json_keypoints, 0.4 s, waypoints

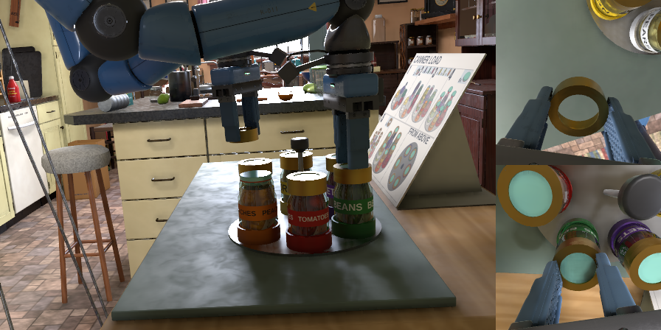R 625 -113 131, 0 0 -100, -22 97 0, 38. L 455 100 148, 5 -1 -100, -53 -85 -1, 55. Base. Camera 511 -882 290, -5 98 -20, 100 4 -7
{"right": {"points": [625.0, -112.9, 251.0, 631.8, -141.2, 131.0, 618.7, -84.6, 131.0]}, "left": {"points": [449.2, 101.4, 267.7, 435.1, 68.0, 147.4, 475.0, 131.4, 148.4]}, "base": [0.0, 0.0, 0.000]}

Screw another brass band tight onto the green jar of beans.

{"right": {"points": [626.2, -113.8, 240.9, 607.1, -136.0, 121.0, 644.1, -91.5, 120.9]}, "left": {"points": [451.3, 101.2, 267.0, 439.5, 72.1, 146.8, 473.9, 126.9, 147.5]}, "base": [0.5, -0.5, 0.000]}
